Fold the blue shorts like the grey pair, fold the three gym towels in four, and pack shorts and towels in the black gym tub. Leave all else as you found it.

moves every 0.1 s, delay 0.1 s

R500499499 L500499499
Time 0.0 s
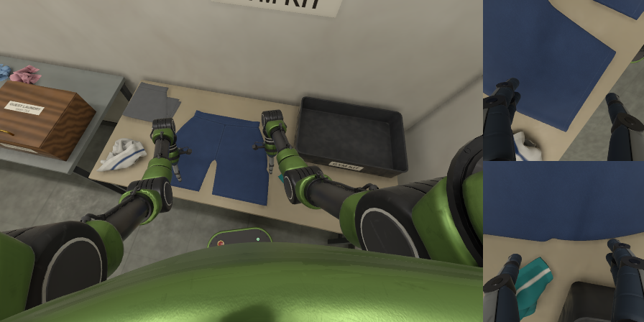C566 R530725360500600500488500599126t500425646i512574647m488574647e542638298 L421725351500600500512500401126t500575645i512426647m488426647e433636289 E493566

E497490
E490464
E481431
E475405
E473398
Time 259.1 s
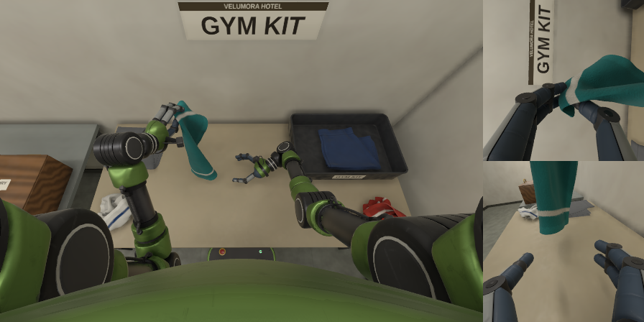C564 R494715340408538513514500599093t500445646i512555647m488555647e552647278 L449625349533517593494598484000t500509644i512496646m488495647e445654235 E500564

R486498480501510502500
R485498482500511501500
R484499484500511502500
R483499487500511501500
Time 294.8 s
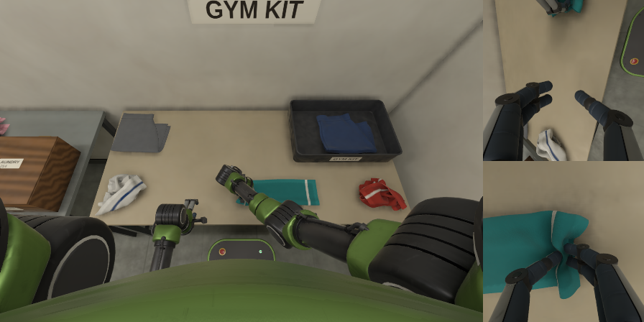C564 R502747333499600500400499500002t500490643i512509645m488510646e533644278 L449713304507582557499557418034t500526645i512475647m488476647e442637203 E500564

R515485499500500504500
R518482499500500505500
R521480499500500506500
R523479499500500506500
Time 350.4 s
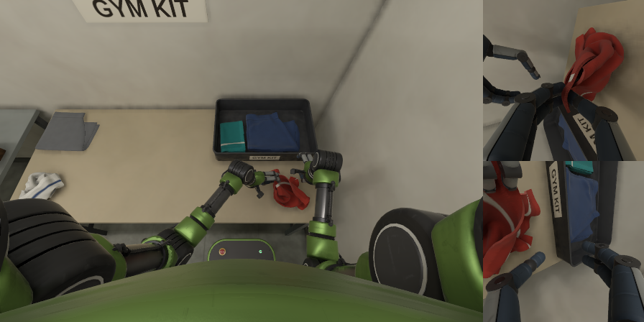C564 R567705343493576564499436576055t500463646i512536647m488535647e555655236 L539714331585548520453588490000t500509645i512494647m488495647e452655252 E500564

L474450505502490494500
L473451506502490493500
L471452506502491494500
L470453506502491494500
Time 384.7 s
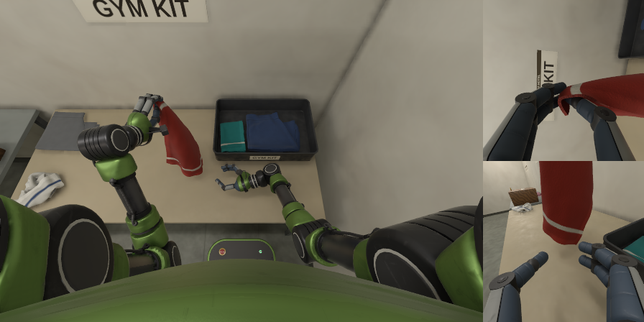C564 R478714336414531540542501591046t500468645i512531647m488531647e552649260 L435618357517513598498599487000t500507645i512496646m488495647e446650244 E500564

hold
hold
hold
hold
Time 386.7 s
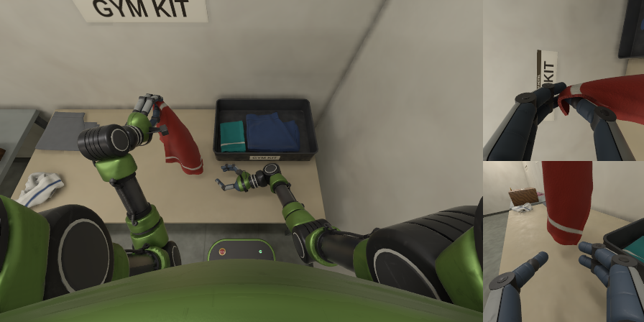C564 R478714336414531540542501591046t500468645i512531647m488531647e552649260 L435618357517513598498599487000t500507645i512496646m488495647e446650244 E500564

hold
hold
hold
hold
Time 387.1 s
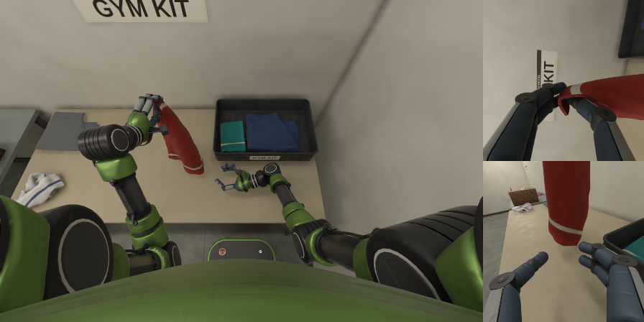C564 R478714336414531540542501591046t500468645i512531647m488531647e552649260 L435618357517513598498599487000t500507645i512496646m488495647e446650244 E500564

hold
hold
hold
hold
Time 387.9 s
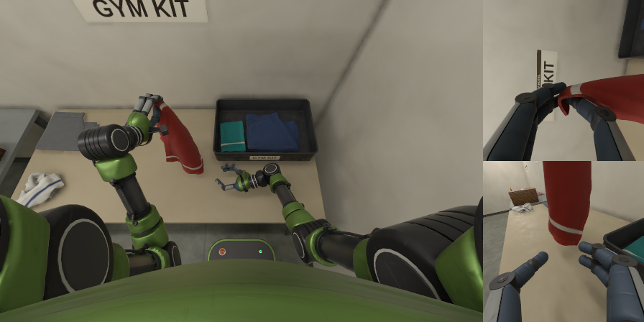C564 R478714336414531540542501591046t500468645i512531647m488531647e552649260 L435618357517513598498599487000t500507645i512496646m488495647e446650244 E500564

hold
hold
hold
hold
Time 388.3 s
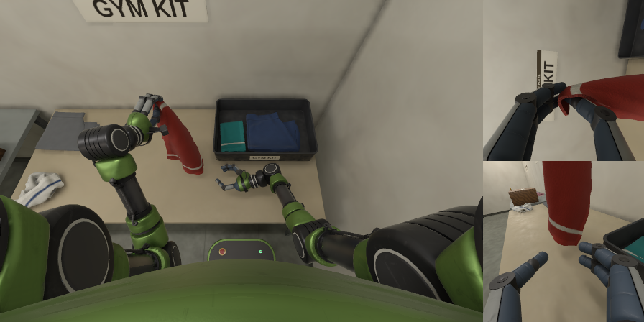C564 R478714336414531540542501591046t500468645i512531647m488531647e552649260 L435618357517513598498599487000t500507645i512496646m488495647e446650244 E500564

hold
hold
hold
hold
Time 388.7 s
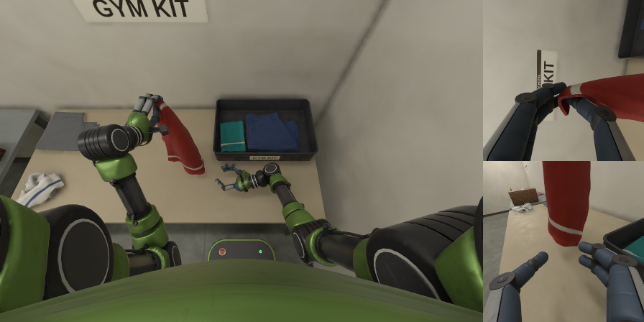C564 R478714336414531540542501591046t500468645i512531647m488531647e552649260 L435618357517513598498599487000t500507645i512496646m488495647e446650244 E500564

hold
hold
hold
hold
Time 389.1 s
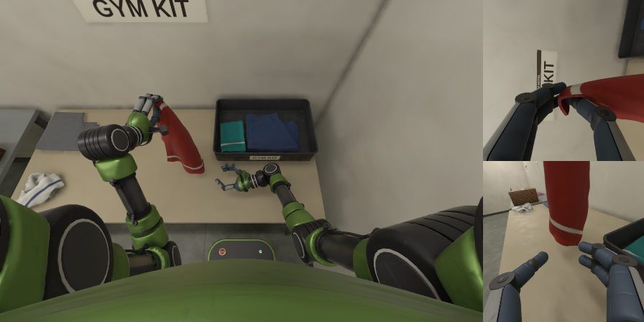C564 R478714336414531540542501591046t500468645i512531647m488531647e552649260 L435618357517513598498599487000t500507645i512496646m488495647e446650244 E500564

hold
hold
B501504500
B502511500
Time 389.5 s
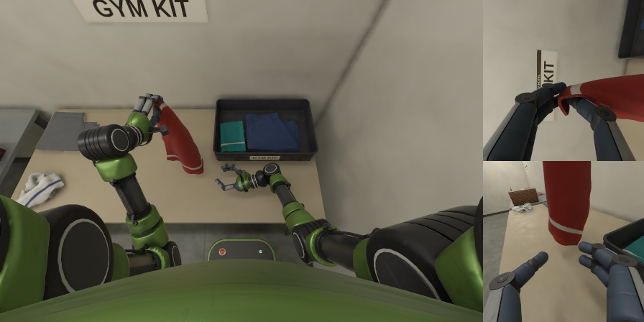C564 R478714336414531540542501591046t500468645i512531647m488531647e552649260 L435618357517513598498599487000t500507645i512496646m488495647e446650244 E500564

B504519500
B506525500
B507532500
B508538500
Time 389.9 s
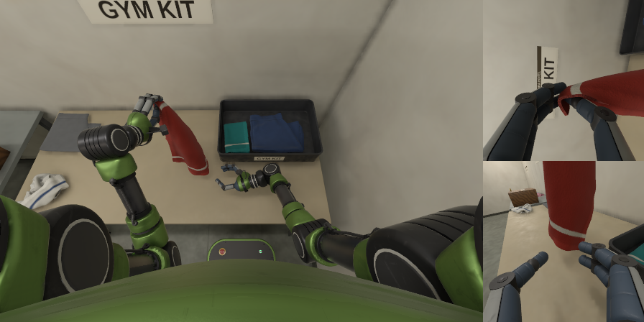C564 R475713339413530539541501591046t500468645i512531647m488531647e551649263 L432617360516513598498599487000t500507645i512496646m488495647e444650247 E500564

B509544500
B511549500
B512554499
B513558499
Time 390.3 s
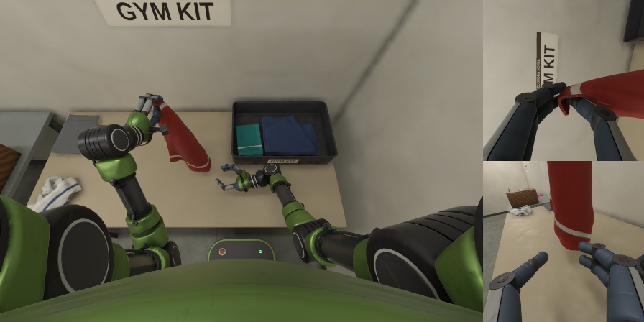C564 R477719337414530541543501590046t500468645i512531647m488531647e550655261 L434623360517513598498599487000t500507645i512496646m488495647e443656246 E500564

B513562500
B514565500
B515567500
B515569500
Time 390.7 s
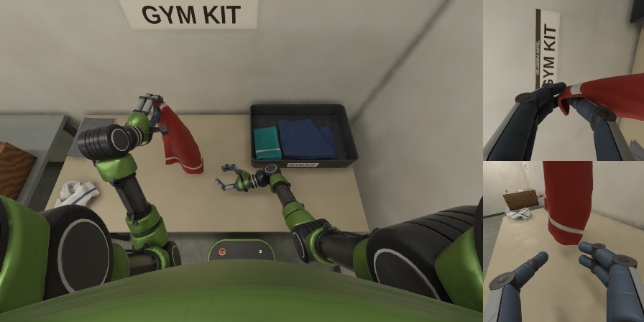C564 R472716340414531541543501590046t500468645i512531647m488531647e549651263 L429620363518513597498599487000t500507645i512496646m488495647e442653248 E500564

B515570500
B515569500
B515568500
B515567500
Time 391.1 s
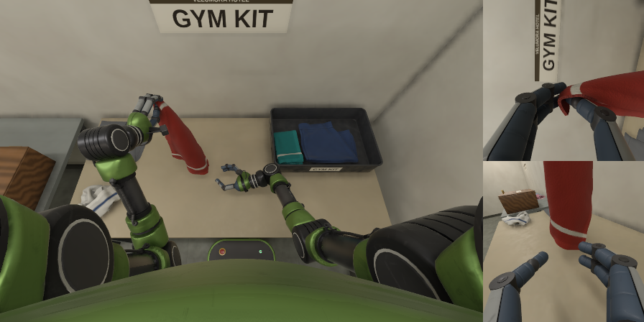C564 R476721338413531539541501591046t500468645i512531647m488531647e555656262 L433625360516513598498599487000t500507645i512496646m488495647e448657246 E500564

B514566499
B514563499
B513559500
B512554500
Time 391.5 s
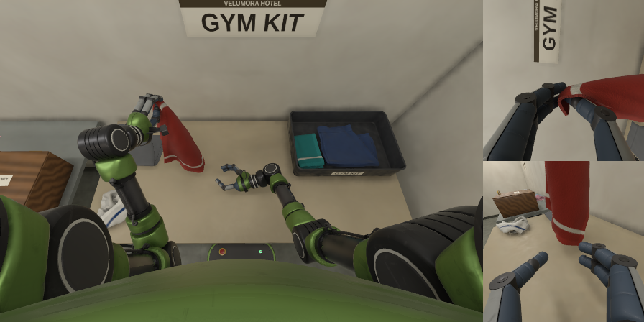C564 R473719337414531540542501591046t500468645i512531647m488531647e551654260 L430622359517513598498599487000t500507645i512496646m488495647e444655245 E500564

B511550500
B510545500
B508539500
B507533500
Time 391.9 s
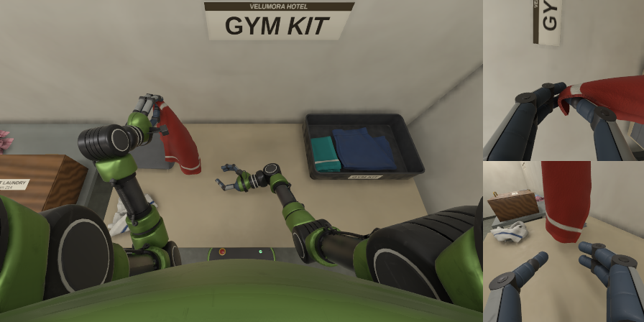C564 R475718340414531541543501590046t500468645i512531647m488531647e551653263 L432622362518513597498599487000t500507645i512496646m488495647e444654248 E500564

B506526500
B504519500
B502512500
B501506500
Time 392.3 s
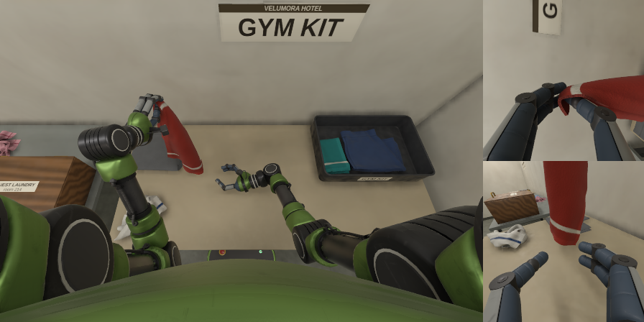C565 R478719336414531541543501590046t500468645i512531647m488531647e553654259 L435623358518513598498599487000t500507645i512496646m488495647e446655244 E500564

hold
hold
hold
hold
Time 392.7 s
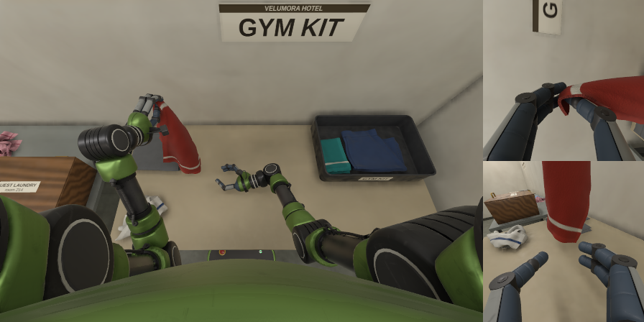C565 R478719336414531541543501590046t500468645i512531647m488531647e551654259 L435622358518513598498599487000t500507645i512496646m488495647e445655244 E500564

hold
hold
hold
hold
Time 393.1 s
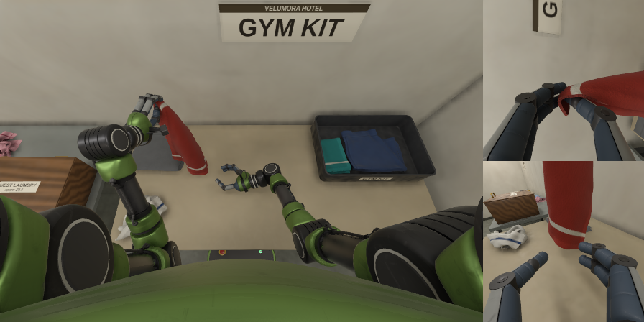C565 R478719336414531541543501590046t500468645i512531647m488531647e551654259 L435623358517513598498599487000t500507645i512496646m488495647e445655244 E500564

hold
hold
hold
hold
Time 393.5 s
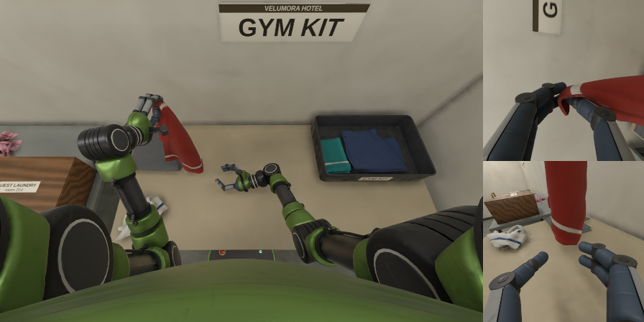C565 R478719336414531541543501590046t500468645i512531647m488531647e551654259 L435622358517513598498599487000t500507645i512496646m488495647e444655245 E500564

hold
hold
R503499499500501500500t500493500i500507500m500507500 L503499500500499500500
R506500498 L506499502500497500500
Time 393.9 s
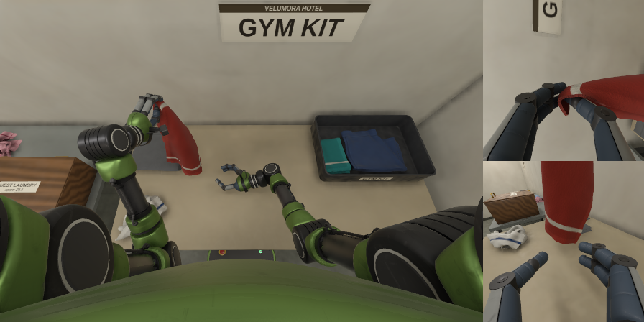C565 R478719336414531541543501590046t500468645i512531647m488531647e551654259 L435623358517513598498599487000t500507645i512496646m488495647e445655244 E500564

R510500498500503500500 L510499506501496500500
R512500498501503501500 L513500508501494500500
R515500498501504501500 L516500511501493500500
R518500498501505501500 L520500512501491500500
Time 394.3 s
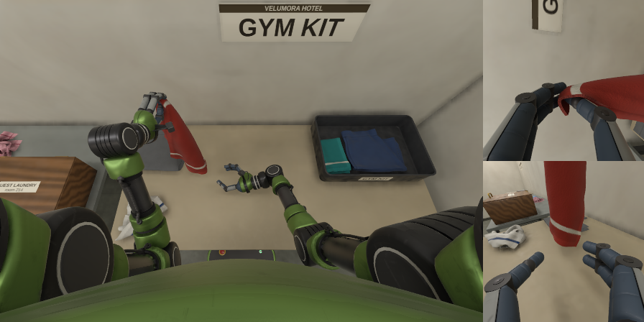C565 R481719335415530543545501589059t500461645i512537647m488537647e552654257 L438623360512513598498599487000t500507645i512496646m488495647e445655245 E500564

R521501498501506501500 L523500515501489500500
R524501497501507501500 L526500516501488500500
R525501498501508501500 L529500518502487500500
R525501497501508501500 L531500518502487501500
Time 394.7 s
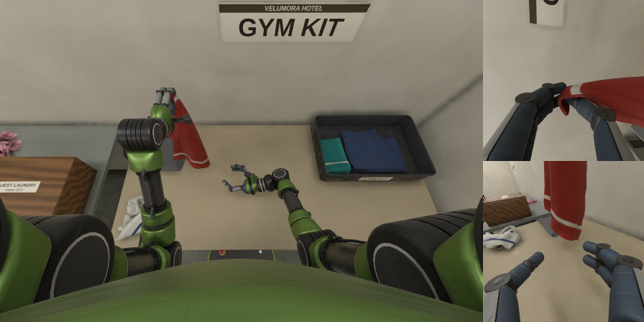C565 R487719335417529548551500586059t500461645i512537646m488537647e554655253 L444623365501512599500599488000t500507645i512496646m488495647e445655247 E500564

R524501498501508501500 L532500517502486501500
R524501498501508501500 L532500517502486500500
R523500499501508501500 L532500516502486500500
R522500498502509501500 L532500515502486500500
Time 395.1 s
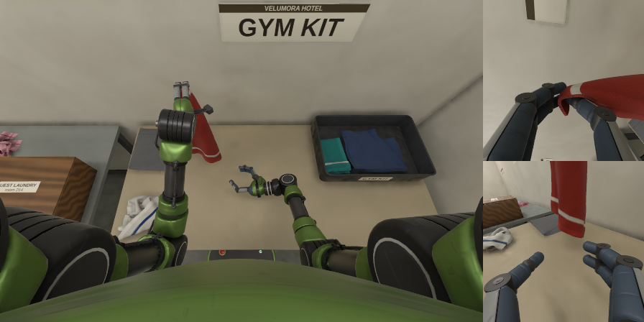C565 R496720335423527557559500580059t500461645i512537646m488537647e555655247 L455623373483510598501600490000t500507645i512496646m488495647e447655254 E500564

R521500498502509501500 L533500514501486500500
R520500498501509501500 L533500513501486500500
R519500498501508501500 L534500512501486500500
R518500499501508501500 L534500511502486500500
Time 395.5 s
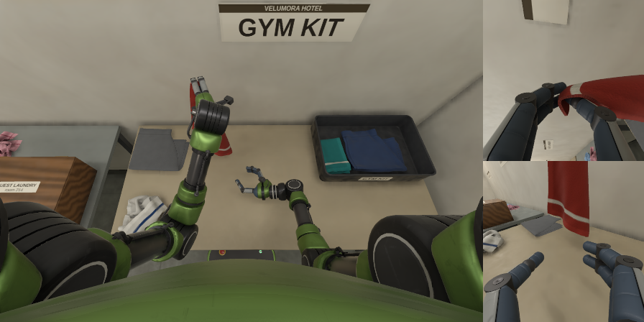C565 R504720335429526565567500574059t500461645i512537646m488537647e555655242 L466624378466508594503600492000t500507645i512496646m488495647e453653263 E500564

R517500499501509501500 L534500511502487501500
R516499500502510501500 L535500510501487501500
R515499501502510501500 L535500510501487501500
R515500502502510501500 L535500509501487501500
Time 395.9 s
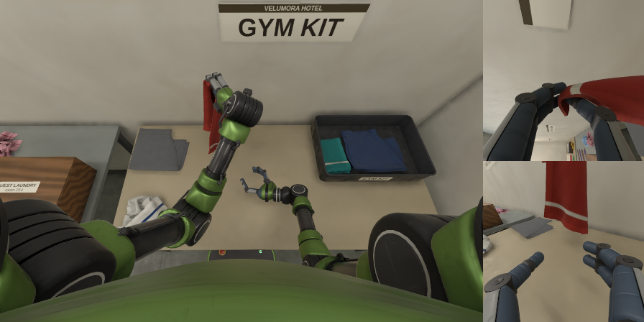C565 R509720335435524572574500567059t500461645i512537646m488537647e554655237 L476624381453506588503600494000t500507645i512496646m488495647e462649272 E500564

R515500505501511501500 L535500509501487501500
R514500506501511501500 L536500509501487501500
R513499507501511501500 L536500508501487500500
R513499508502510501500 L537500508501487500500
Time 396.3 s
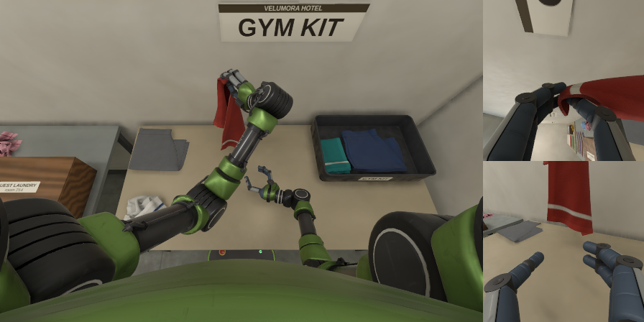C565 R515720337445522581583500556059t500461645i512537646m488537647e554655234 L489624385438504578502600496000t500506645i512496646m488495647e473643280 E500564

R512499509502510501500 L537500507501487501500
R511500510502510501500 L537500507501487501500
R510500511501511500500 L537501506501487501500
R509500511501510500500 L535500506501487500500
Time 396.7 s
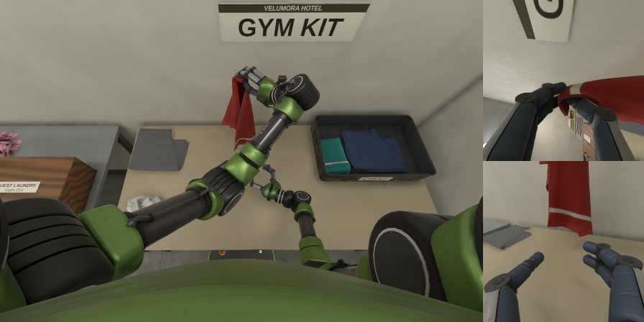C564 R520718346455520587589500546059t500461645i512537646m488537647e554653238 L503623393426502567501600498000t500506645i512496646m488495647e486631294 E500564

R508499510501509500500 L532500504501489500500
R507499509501508501500 L528499503501490500500
R505499508501507501500 L524500502501492501500
R503499506501506501500 L520499501501493500500
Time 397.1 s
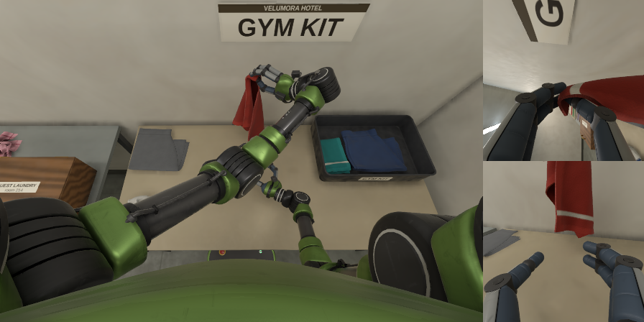C564 R523718350464519592593500536059t500461645i512537646m488537647e554653238 L514623394417501556501600499000t500506645i512496646m488495647e497617301 E500564

R502499505501505500500 L516500501500495500500
R501499503 L511499500500496500500
L506499499
R500499500500501500500
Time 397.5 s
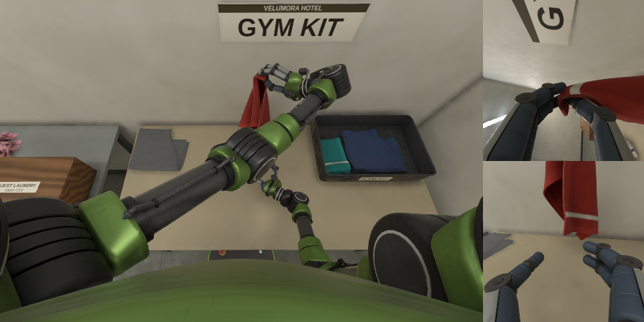C564 R524718352469518593595500532059t500461645i512537646m488537647e554653239 L519623395414500551500600500000t500506645i512496646m488495647e505604306 E500564

R499499500
hold
hold
hold
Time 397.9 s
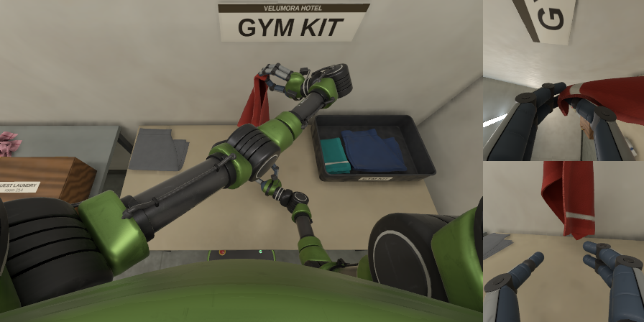C564 R525718352470518594595500531059t500461645i512537646m488537647e555653239 L520623395414500551500600500000t500506645i512496646m488495647e506601307 E500564

hold
L498499498
R498499499 L497499498
hold
